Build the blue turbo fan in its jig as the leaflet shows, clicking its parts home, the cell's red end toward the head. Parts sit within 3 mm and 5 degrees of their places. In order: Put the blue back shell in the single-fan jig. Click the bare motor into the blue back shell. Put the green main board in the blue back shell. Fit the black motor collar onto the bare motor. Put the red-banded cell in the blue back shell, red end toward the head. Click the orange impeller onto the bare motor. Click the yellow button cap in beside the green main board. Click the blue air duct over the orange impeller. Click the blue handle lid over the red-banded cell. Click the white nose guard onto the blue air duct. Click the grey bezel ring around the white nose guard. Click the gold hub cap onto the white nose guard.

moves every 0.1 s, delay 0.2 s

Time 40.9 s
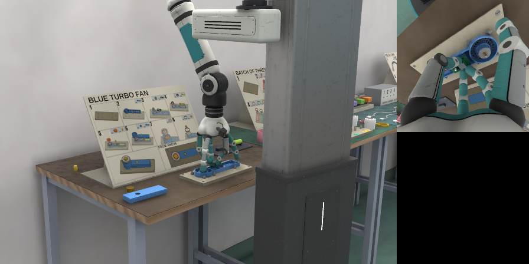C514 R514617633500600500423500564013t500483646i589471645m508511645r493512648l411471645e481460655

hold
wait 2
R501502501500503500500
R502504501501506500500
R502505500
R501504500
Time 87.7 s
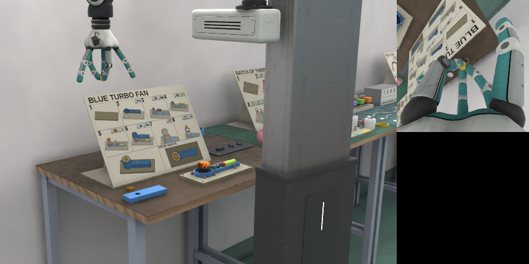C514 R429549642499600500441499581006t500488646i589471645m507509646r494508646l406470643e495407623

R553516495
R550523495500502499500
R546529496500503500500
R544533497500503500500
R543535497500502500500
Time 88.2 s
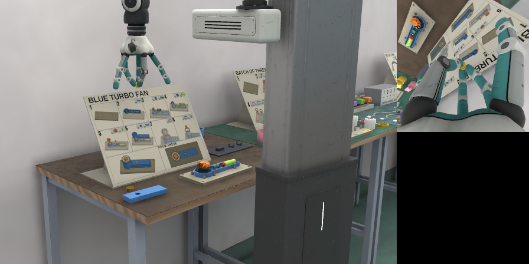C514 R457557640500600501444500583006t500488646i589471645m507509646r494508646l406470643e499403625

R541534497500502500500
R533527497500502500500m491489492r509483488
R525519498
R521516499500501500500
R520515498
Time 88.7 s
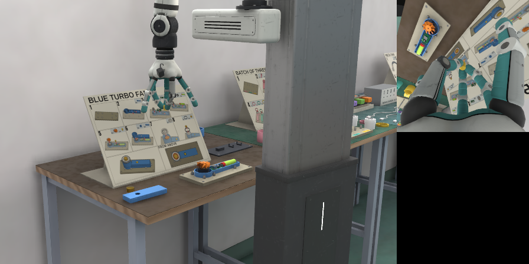C514 R477574638500600500448500585006t500487646i589471645m507509646r494508646l406470643e493412632

R525520498500501500500
R535529498
R541534497500501500500
R542535497
R543535497
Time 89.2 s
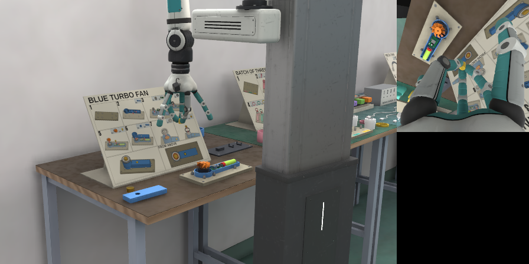C514 R491587637500600500449500586006t500487646i589471645m507509646r493508646l406470643e487425641

R543535496
R539534496
R533533497
R525528498
R514521499
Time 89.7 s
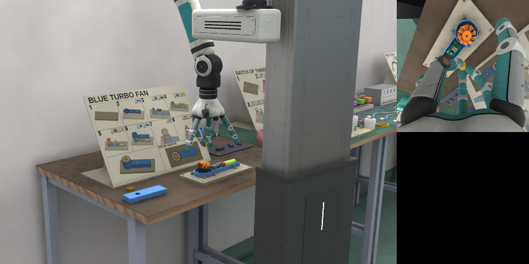C514 R512606636500600500450500586006t500487646i589471645m507509646r493508646l406470643e485451658

R506513499
R503505500
Rt500514492m493492494r509485489
Rt500512494m494494496r507487491
hold
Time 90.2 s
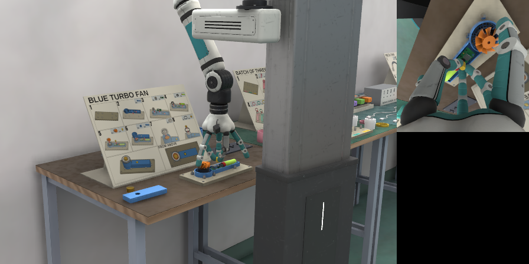C514 R518615635500600500450500586006t500487646i590471645m507509646r493508646l406470643e486459661

Rt500512493
Rt500513492
R501500500
hold
R501500500
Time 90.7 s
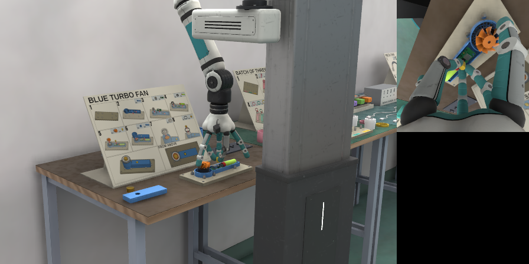C514 R518615635500600500450500586007t500487647i590471645m507509647r493508646l406470643e486459661

hold
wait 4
R501503501501500500500
R502507501
R502508501
R501508501m495493495r508486490
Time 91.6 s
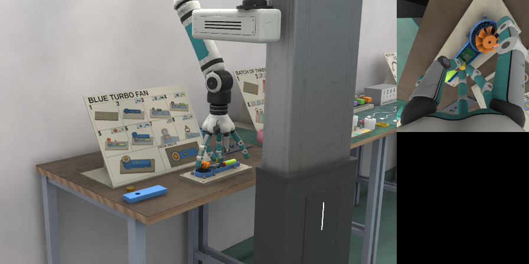C514 R518616635500600500450500586007t500487647i592470644m507509647r493508647l406470643e486461661

R501506501t500515491i496501502m494491494r509484489
R501505500t500517489m493490492r510483487
R501505500t500518489m492490492
R501506501m492490493
R501506501t500517489
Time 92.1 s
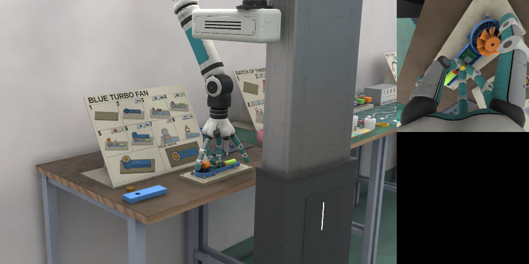C514 R517619636500600500450500586006t500487646i594469642m507509646r493508646l406470643e486463662

R501506500m490487490r511487490
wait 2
R501503500
R501500500
R501498501
R502496501
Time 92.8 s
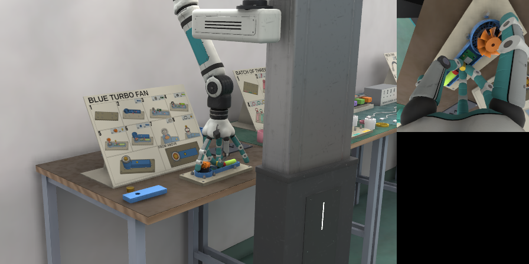C514 R517619636500600500450500586006t500488646i595469642m506509646r494508646l406470643e486463662

R502496500
hold
hold
hold
hold
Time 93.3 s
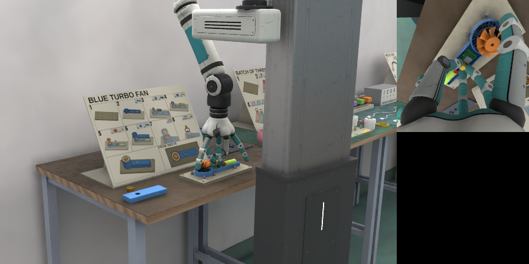C514 R518618636500600501450499586006t500488646i594469643m506509646r494508646l406470643e486462661

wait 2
R501501500t500509495i498501501m495493495r505493495
R501502500t500499500i500500501m500499500r500499500
R502502500i499500500m500501500r500501500
Ri499500501m500501500r500501500
Rt500500499m500501499
Rt500499499m500501499r499501499
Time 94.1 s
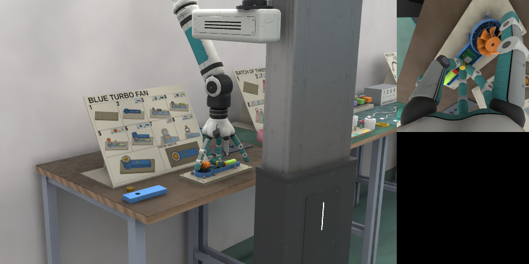C514 R518618636500600501450499586010t500486647i596469642m508510647r493509647l406470643e486463662

Rt500495499i500500499m503504499r497504499l499500499
Rt500494500i506498496m503504500r496506499l490497493
Rt500497501i508497495l486495490
R501497500t500498501i513496490m502503501r497504501
R501485500t500496500i508497493m503505500r496506501l490497492
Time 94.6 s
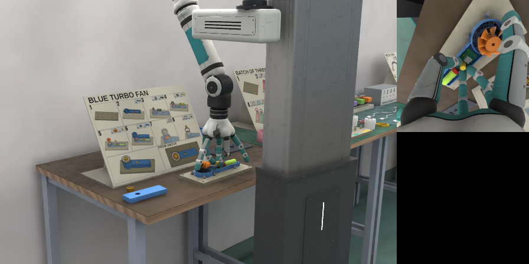C514 R518619636500600501450500586019t500481646i600467639m510514646r490514646l401468640e486463662

R502473503t500493500i504499496m505507500r495507501l493498494
R509475518t500490500i504499496m506509500r494508500
R516484536t500489500m507509500r493509500
R520492547t500489500m507510500r493509500
R521496551t500489500m507510500r493510500
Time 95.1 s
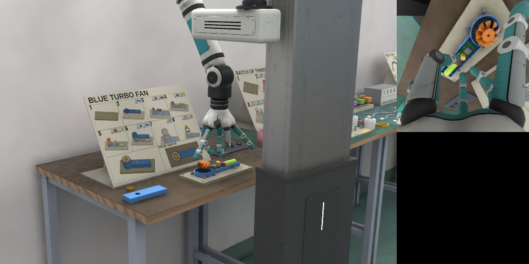C514 R519610639500600501449499586036t500473646i606466635m515521646r485521646l389464630e491454666

R521497551t500489500m507510500r493510500
R521498551t500489500m507510500r493510500
R520498552t500489500m507510500r493509500
R518498552t500489500m507510500r493509500
R514497553t500492500m506507500r495507500
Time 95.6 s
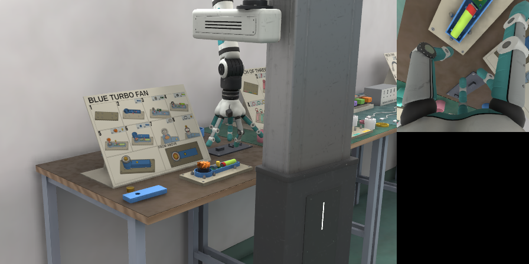C514 R530608666500600500450499586071t500456646i606466635m525535646r475535646l388464630e522445685

R510497554
R502498554
R494499553
R484500551500500500500
R478501549
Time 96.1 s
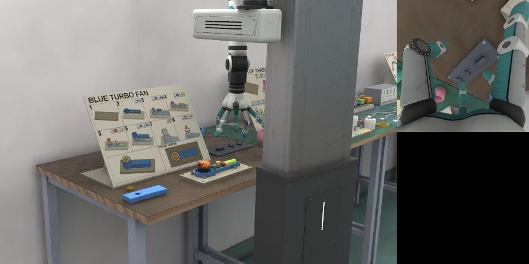C514 R535607699500600500450500586094t500445646i606466635m533544646r468544646l388464630e537443689

R474501548
R472502547
R471502546
R471502546
R471502546
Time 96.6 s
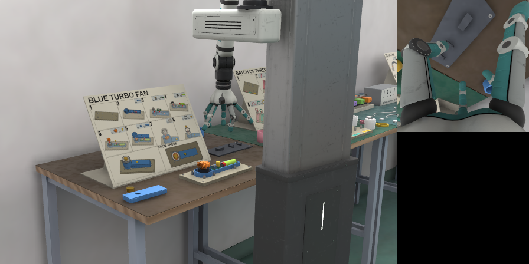C514 R522608726500600500450500586094t500445646i606466635m533545646r468544646l388464630e531452690

R471502546
R472502544
R475501541
R480501533
R485500524
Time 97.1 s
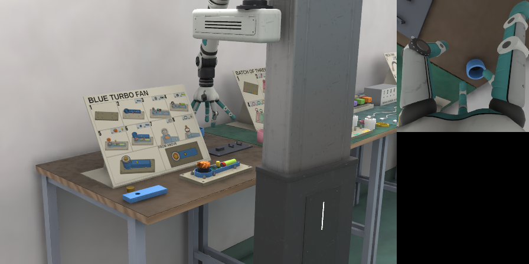C514 R508609748500600500450501586094t500445646i606466635m533545646r468544646l388464630e527465690

R492500513
hold
hold
hold
hold
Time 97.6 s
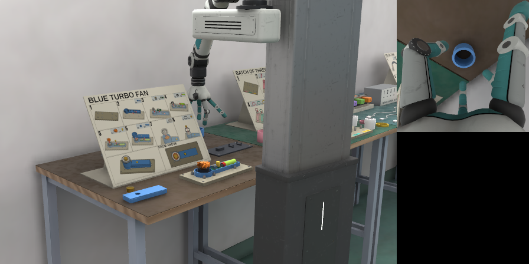C514 R501610760500600500450500586094t500445646i606466635m533545646r468544646l388464630e525477690

hold
R500498499
hold
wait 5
R500505499t500503500i507498494m498497500r502497500
R499512499t500505500m497496500r503496500
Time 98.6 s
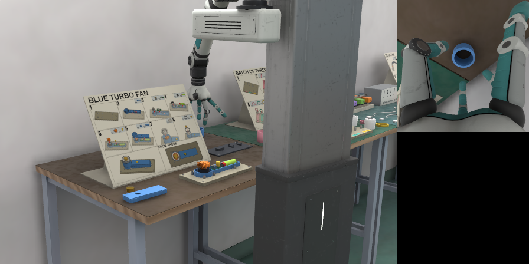C514 R501610760500600500450500586094t500445646i606466635m533545646r468544646l388464630e525477690

R499516498t500505500
R500517498t500505500m497496500r503496500
R501515499t500505500m497496500r503496500
R501512499t500505500m497496500r503496500
R500508499t500505500m497496500r503496500
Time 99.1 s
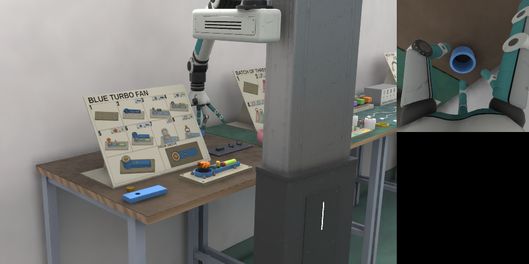C514 R500617759500600500450500586083t500451647i613464629m530540646r471540646l388464630e525486688

R500506499t500505500m497496500r503496500
R500503500t500505500m497496500r503496500
R501502499t500505500m497497500r503496500
Rt500505500m497497500r503496500
Rt500505500m497497500r503496500
